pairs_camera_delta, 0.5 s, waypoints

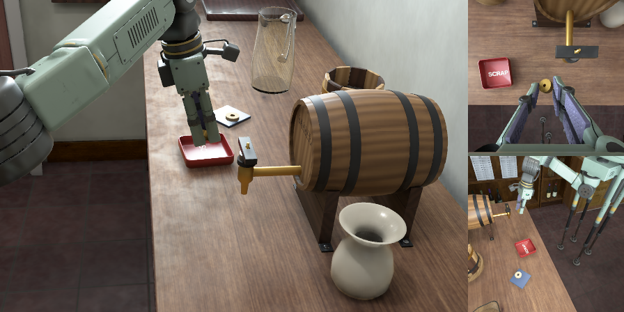R -51 -46 982, 19 82 55, 15 53 -84, 25. Camera 637, 6 -85 -52

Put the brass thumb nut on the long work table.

position x=-43 y=+75 z=+69 rotation rx=-0.1 ry=-0.1 rz=+0.2 grip=-6
